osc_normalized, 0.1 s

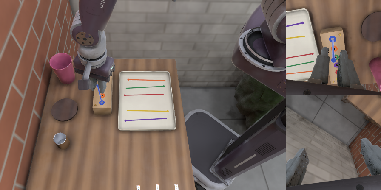R 413 16 247, 0 0 -100, 0 100 0, 94. L 372 456 147, 1 2 -100, 90 43 2, 19. Camera 45 654 695, 33 -42 -85, -73 -68 5

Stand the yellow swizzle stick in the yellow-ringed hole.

[0.000, 0.000, 0.000, 0.000, 0.000, 0.000, -1.00, -0.010, -0.014, 0.072, 0.001, -0.001, -0.056, 0.59]
